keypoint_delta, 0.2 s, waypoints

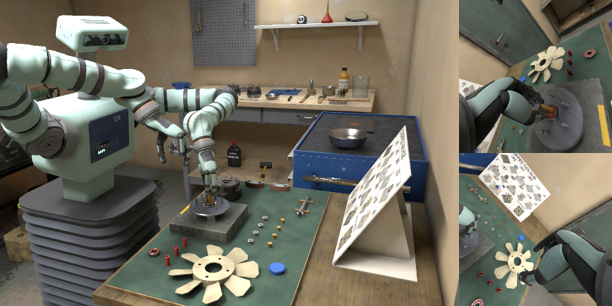R -145 308 862, 0 100 0, 93 0 -37, 31, tips 12 9 104, 13 69 105, 5 37 62. L -79 459 1016, 0 100 0, -38 0 92, 11, tips 13 -25 104, 20 -48 105, 5 -49 105. Base. Camera 583, -1 32 95, 100 4 0

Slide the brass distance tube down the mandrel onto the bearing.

R500500500504500498496500502t500500500i500499500 L500500500505501490497501510t500497499i500501499m500502499 B500500500
